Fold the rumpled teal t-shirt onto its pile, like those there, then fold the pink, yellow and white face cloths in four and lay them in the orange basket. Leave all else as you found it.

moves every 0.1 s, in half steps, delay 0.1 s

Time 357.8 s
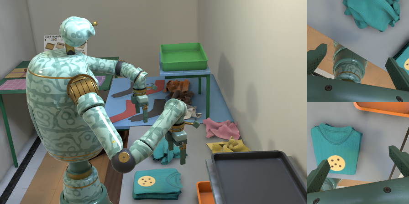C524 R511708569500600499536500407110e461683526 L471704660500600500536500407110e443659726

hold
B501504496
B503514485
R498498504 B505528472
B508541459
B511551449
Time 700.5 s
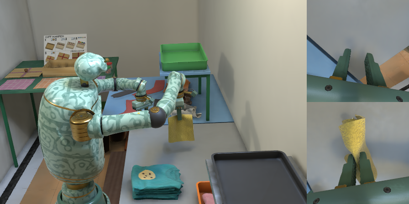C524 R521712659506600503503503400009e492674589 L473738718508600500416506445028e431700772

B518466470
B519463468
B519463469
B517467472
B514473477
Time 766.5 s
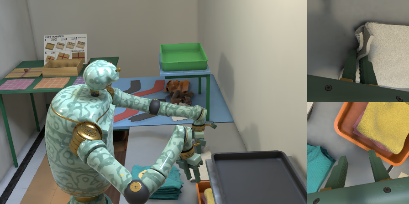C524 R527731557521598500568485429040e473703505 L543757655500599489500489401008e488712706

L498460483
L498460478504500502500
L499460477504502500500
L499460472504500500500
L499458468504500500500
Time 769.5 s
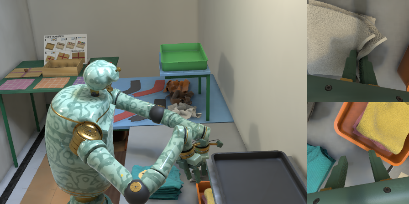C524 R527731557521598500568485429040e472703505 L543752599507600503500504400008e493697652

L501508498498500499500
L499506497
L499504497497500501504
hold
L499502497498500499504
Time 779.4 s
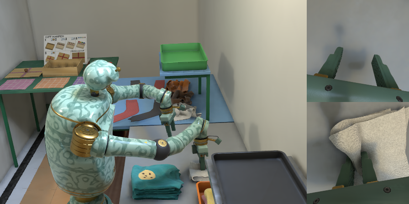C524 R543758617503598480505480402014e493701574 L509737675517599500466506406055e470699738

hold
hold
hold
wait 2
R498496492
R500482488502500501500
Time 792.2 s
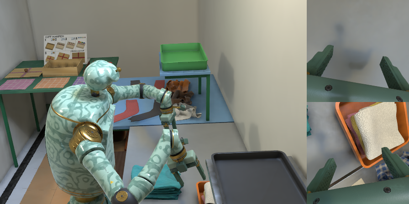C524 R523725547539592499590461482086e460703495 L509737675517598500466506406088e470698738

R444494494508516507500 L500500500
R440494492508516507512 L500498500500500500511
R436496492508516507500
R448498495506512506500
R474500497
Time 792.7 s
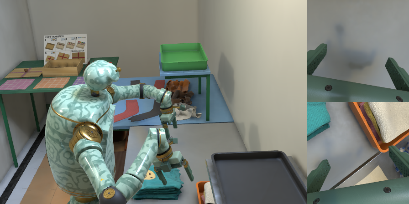C524 R509723545535594500588466468110e452697489 L510737674517598500466506406110e470698738

hold
hold
hold
hold
hold
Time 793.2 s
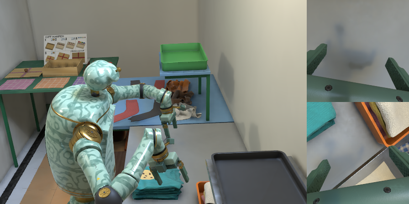C524 R506723545534594500588468465110e450696487 L510737674517598500466506406110e470698738

hold
hold
hold
hold
hold
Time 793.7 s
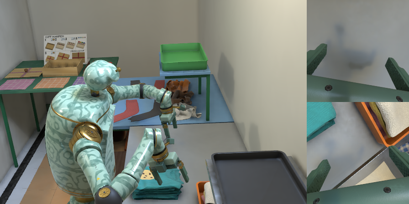C524 R506723545534594500588468465110e450696487 L510737674517598500466506406110e470698738

done
